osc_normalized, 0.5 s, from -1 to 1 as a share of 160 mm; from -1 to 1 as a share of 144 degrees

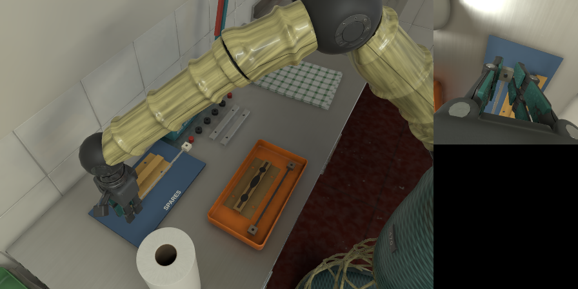R 827 53 99, 0 0 -100, 95 -32 0, 21. Base. Camera 520 365 832, 15 -60 -78, -97 -23 -1

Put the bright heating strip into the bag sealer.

[0.038, -0.641, 0.106, 0.000, 0.000, 0.000, 0.76, 0.000, 0.000, 0.000]
